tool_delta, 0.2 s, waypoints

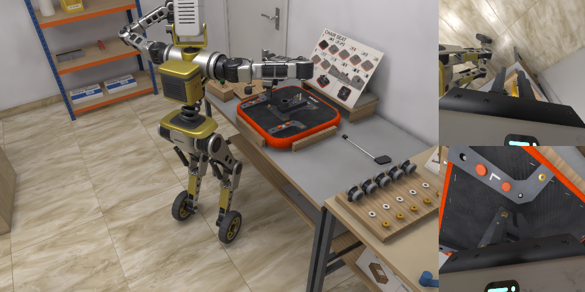R 196 1001 1665, 0 100 1, 29 -1 96, 23. L -304 795 1982, 0 100 0, 38 0 92, 26. Base. Camera 1127, -4 62 78, 100 7 0

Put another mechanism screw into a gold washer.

R511537470500500497500 L500500500 B500500500
